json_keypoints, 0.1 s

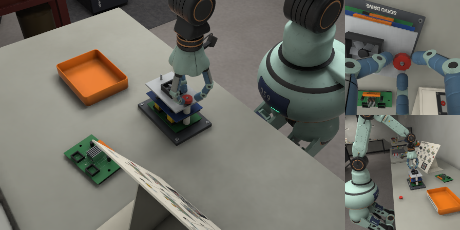R 390 43 124, 0 -1 -100, 15 99 0, 32, tips 0 -24 146, 21 11 146, -21 12 146. Base. Camera 751 629 732, -34 -63 -70, -88 48 0
{"arm": {"points": [389.2, 43.8, 244.2, 385.8, 17.6, 124.4, 393.6, 68.7, 124.1], "thumb": [0.0, -23.9, 146.3], "index": [21.0, 11.4, 146.1], "middle": [-20.7, 11.8, 146.2]}, "base": [0.0, 0.0, 0.000]}

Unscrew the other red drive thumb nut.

{"arm": {"points": [388.8, 43.3, 244.9, 374.2, 22.5, 124.8, 405.5, 64.1, 125.0], "thumb": [0.0, -23.3, 146.3], "index": [21.1, 11.1, 146.1], "middle": [-20.7, 12.3, 146.2]}}
